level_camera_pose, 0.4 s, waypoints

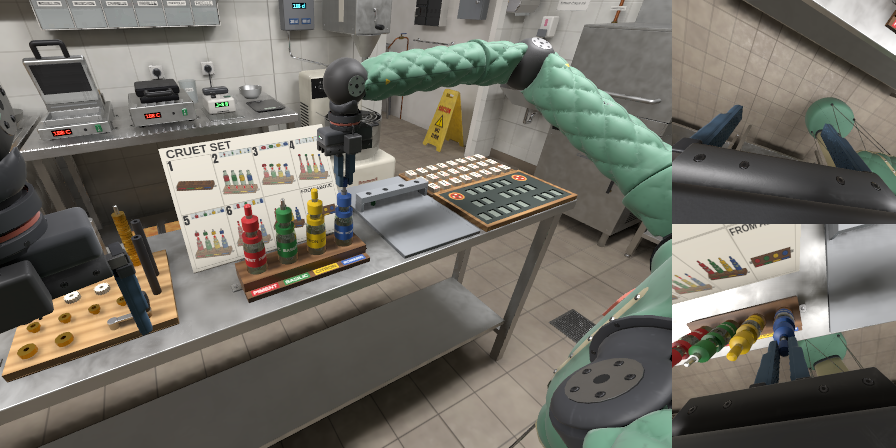R 18 341 713, 0 100 0, 89 0 46, 14. L -235 259 191, 0 100 0, 77 0 64, 110. Base. Camera 1402, 0 54 84, 100 0 0
R505585428500600500589500546014 L441565298500600500577500564110 B500500500

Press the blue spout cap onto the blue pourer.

R505589428500600500589500546000
